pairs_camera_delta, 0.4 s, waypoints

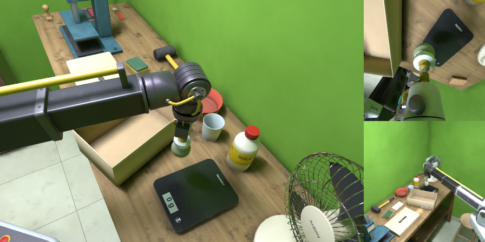R 1 49 635, -10 66 75, 97 24 -9, 0. Camera 689, 9 -66 -74

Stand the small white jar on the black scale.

position x=+59 y=+78 z=+10 rotation rx=-0.1 ry=+0.1 rz=-0.1
